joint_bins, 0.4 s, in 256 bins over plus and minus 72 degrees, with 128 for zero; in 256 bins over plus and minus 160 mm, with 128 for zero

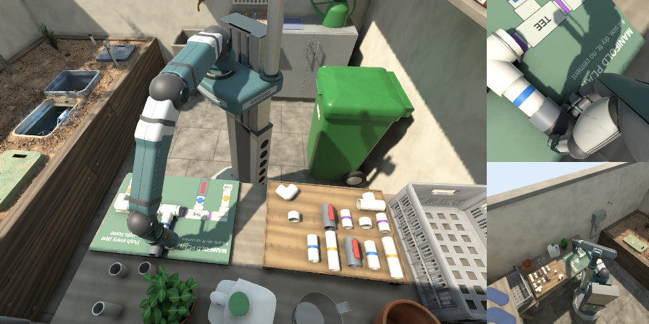R joints -32 80 53 46 -101, 603 291 928, 41 -44 -80, -54 59 -60, 35, tips 16 22 124, 23 72 125, 6 71 125. Torso joints 877. Base. Camera 537 697 1732, -39 -47 -79, -75 67 -2

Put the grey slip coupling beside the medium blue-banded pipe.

128 126 133 125 128 53 127 128 128 128 128 128 128 128 128 128 128 128 128
